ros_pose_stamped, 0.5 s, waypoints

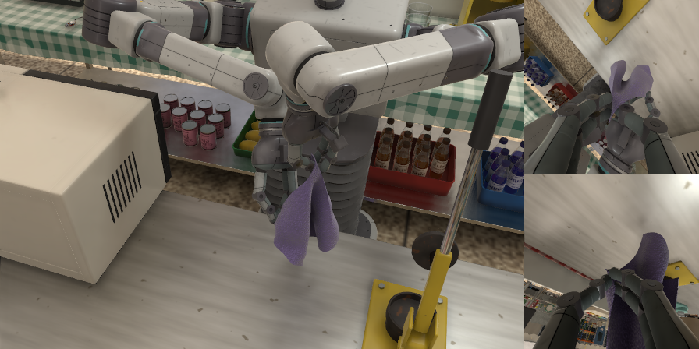R 566 18 952, 56 22 -80, -64 73 -25, 0, tips 0 -7 147, 12 4 147, -12 5 149. L 552 81 1085, -27 11 -96, 69 -67 -27, 0, tips 0 7 147, 12 -7 148, -12 -6 147. Camera 1176 183 1602, -72 -23 -66, -31 95 0
right_pose: {position: {x: 0.5661, y: 0.0178, z: 0.9524}, orientation: {x: -0.370, y: 0.873, z: -0.010, w: 0.318}}
right_gripper: {position: 0.0000}
right_thumb: {thumb_x: 0.0000, thumb_y: -0.0070, thumb_z: 0.1470}
right_index: {index_x: 0.0115, index_y: 0.0043, index_z: 0.1474}
right_middle: {middle_x: -0.0115, middle_y: 0.0049, middle_z: 0.1487}
left_pose: {position: {x: 0.5518, y: 0.0815, z: 1.0855}, orientation: {x: -0.907, y: -0.394, z: 0.102, w: 0.105}}
left_gripper: {position: 0.0000}
left_thumb: {thumb_x: 0.0000, thumb_y: 0.0075, thumb_z: 0.1466}
left_index: {index_x: 0.0115, index_y: -0.0074, index_z: 0.1478}
left_middle: {middle_x: -0.0115, middle_y: -0.0058, middle_z: 0.1473}

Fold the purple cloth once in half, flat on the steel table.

right_pose: {position: {x: 0.5359, y: -0.0025, z: 0.9624}, orientation: {x: -0.446, y: 0.861, z: 0.010, w: 0.245}}
right_thumb: {thumb_x: 0.0000, thumb_y: 0.0069, thumb_z: 0.1403}
right_index: {index_x: 0.0115, index_y: -0.0055, index_z: 0.1430}
right_middle: {middle_x: -0.0115, middle_y: -0.0081, middle_z: 0.1427}
left_pose: {position: {x: 0.5234, y: 0.0880, z: 1.0855}, orientation: {x: -0.966, y: -0.219, z: 0.111, w: 0.078}}
left_gripper: {position: 0.0004}
left_thumb: {thumb_x: 0.0000, thumb_y: -0.0074, thumb_z: 0.1394}
left_index: {index_x: 0.0115, index_y: 0.0050, index_z: 0.1424}
left_middle: {middle_x: -0.0115, middle_y: 0.0046, middle_z: 0.1423}
